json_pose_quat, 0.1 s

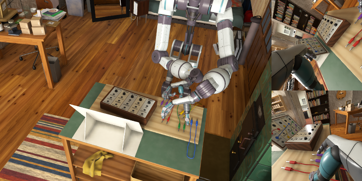R 631 63 868, 68 -2 -73, -3 -100 0, 49, tips 22 11 153, 21 106 155, 8 54 93. L 932 153 1005, 50 1 -86, -2 100 0, 119, tips 21 14 152, 30 -130 154, 6 -130 154. Base. Camera 1919 257 2044, -71 -26 -66, -38 92 4
{"right": {"position": [0.631, 0.063, 0.868], "rotation": [0.004, 0.930, -0.012, 0.368], "gripper": 0.049, "thumb": [0.022, 0.011, 0.153], "index": [0.021, 0.106, 0.155], "middle": [0.008, 0.054, 0.093]}, "left": {"position": [0.932, 0.153, 1.005], "rotation": [0.261, -0.010, 0.965, 0.003], "gripper": 0.119, "thumb": [0.021, 0.014, 0.152], "index": [0.030, -0.130, 0.154], "middle": [0.006, -0.130, 0.154]}, "base": [0.000, 0.000, 0.000]}

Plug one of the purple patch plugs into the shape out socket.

{"right": {"position": [0.632, 0.064, 0.855], "rotation": [-0.001, 0.932, -0.010, 0.363], "thumb": [0.022, 0.010, 0.153], "index": [0.021, 0.105, 0.155], "middle": [0.008, 0.055, 0.093]}, "left": {"position": [0.931, 0.153, 1.005]}}
